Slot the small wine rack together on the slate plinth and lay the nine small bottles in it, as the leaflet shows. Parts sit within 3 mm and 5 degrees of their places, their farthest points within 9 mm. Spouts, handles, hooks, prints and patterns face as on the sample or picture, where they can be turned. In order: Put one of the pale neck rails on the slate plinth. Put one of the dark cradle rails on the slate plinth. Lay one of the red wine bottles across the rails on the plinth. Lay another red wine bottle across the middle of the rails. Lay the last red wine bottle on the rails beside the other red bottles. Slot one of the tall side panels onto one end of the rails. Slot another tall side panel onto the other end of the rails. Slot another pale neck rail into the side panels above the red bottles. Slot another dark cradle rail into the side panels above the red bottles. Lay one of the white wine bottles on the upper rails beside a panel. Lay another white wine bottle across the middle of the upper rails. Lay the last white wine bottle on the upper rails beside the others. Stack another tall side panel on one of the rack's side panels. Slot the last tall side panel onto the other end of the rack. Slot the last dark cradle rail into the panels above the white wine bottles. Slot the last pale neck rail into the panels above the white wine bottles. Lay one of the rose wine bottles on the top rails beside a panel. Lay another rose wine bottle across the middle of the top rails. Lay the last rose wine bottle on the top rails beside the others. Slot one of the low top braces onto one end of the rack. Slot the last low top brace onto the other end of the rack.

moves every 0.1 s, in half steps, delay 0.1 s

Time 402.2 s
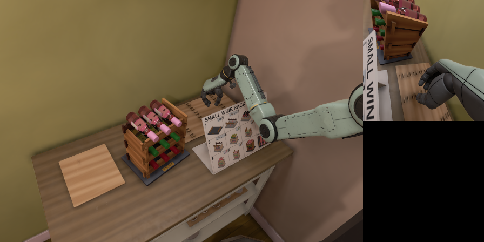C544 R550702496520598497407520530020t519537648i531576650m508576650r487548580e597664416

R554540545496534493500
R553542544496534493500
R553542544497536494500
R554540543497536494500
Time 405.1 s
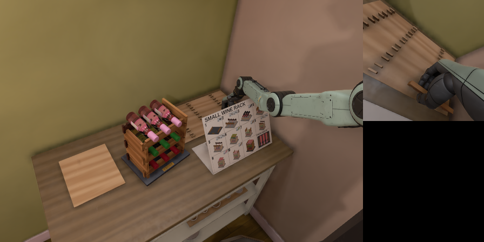C544 R583744520519594472458533584020t519537648i531576650m508576650r487548580e604648434

Rm500495500
Rt500503500i500496500m500495500
Rt500503500i500496500m500495500
Ri500496501m500499500
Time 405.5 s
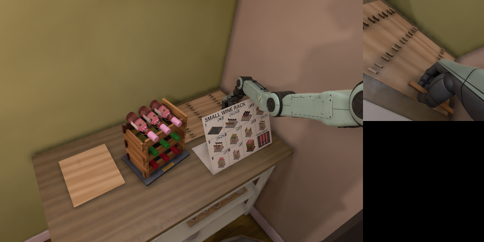C544 R583744520519594472458533584013t519539648i531571650m508571650r487548580e604648434

Rt500498500i500495500
Rt500501500i499499500m500498499
Rt500505499i499499499m500496499r500500499
Rt501506499r500500497
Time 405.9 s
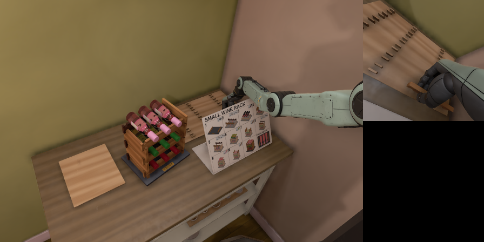C544 R583744520519594472458533584012t519538649i531568650m508570650r487548580e604648434

Rr500500496
R500496500i500499500
R500490500r500501497
R500488500
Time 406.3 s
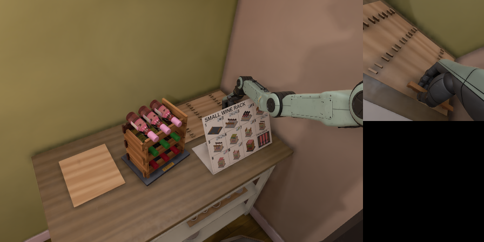C544 R583744520519594472458533584010t519540649i531569650m509570651r487548576e604649434

R501488499
R501488499
R500488500
R500492500
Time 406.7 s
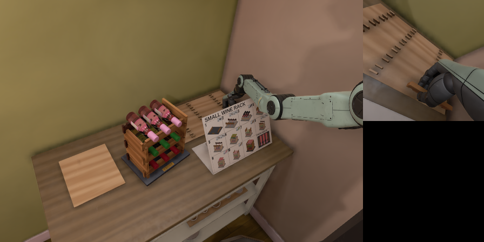C544 R583741520519594472458533584010t519540649i531569650m509570651r487549574e604651432

Ri500498499m499496498r500500499
hold
hold
R500488500t500509498i499495499m500494498
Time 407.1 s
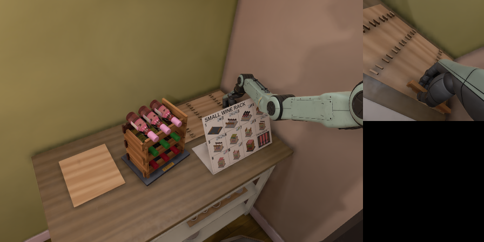C544 R583741520519594472458533584009t520540648i531569650m508569650r487549573e604651432

R500474500t501518494i498491497m499490496r500501499
R500464500t502525491i498488495m499487494r500501497
R500460497
R499466499m499487493r500501497
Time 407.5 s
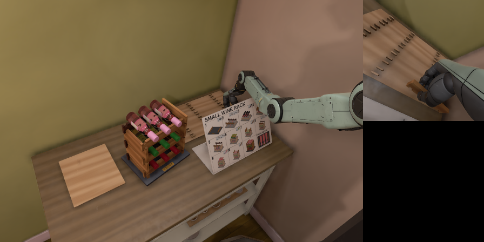C544 R583734520519594472458533584006t519542648i531567650m508568650r487550571e604653430

R500476500i497489496r500501497
R500488500
hold
hold
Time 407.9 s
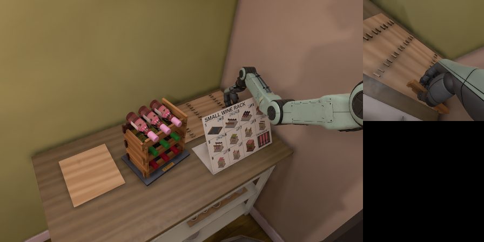C544 R583730520519594472458533584006t519542648i530568650m508567650r487551568e605654429

hold
hold
R496486496500496500500
R488470489501490501500
R474458475503482503500
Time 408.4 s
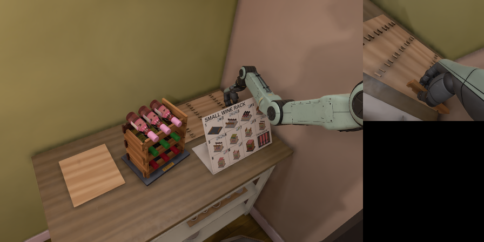C544 R582728520519594473456533583006t519542648i530568650m508567650r487551568e604655429

R461448463501476504500
R452442452503472506500
R443438446503468506500
R439440442500468506500
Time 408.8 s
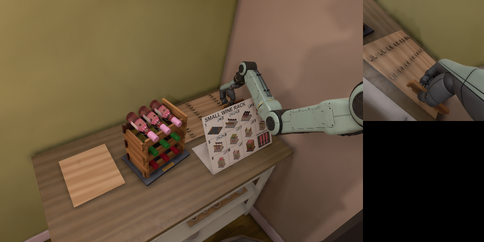C544 R573716511520596480439528574006t519542648i530568650m508567650r487551568e603661421

R439442442500470506500
R438444440500472506500
R437442441501472507500
R438444440500472506500
